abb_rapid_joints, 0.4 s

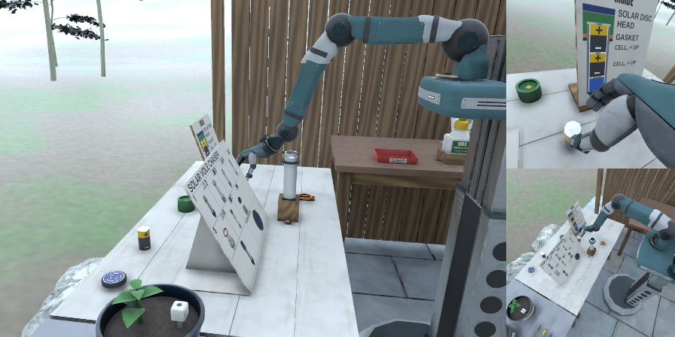R joints 10 80 81 -27 44, 705 -82 102, 34 36 -87, 72 -69 0, 56, tips 15 11 124, 21 82 125, 4 83 126. Torso joints 890. Base. Camera 483 1200 561, 13 -94 -31, -99 -14 1
MoveAbsJ [10.3,79.5,81.5,-27.0,44.0], vmax, fine, tool0;
g_MoveTo 55.9;
Set_thumb [15.2,11.4,124.3];
Set_index [21.1,82.1,125.4];
Set_middle [4.2,82.6,125.6];
Set_torso [890.4];
Set_base [0.0,0.0,0.0];

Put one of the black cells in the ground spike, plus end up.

MoveAbsJ [9.7,82.4,78.0,-26.4,44.0], vmax, fine, tool0;
Set_thumb [15.4,11.1,124.4];
Set_index [21.0,82.3,125.4];
Set_middle [4.3,82.7,125.7];
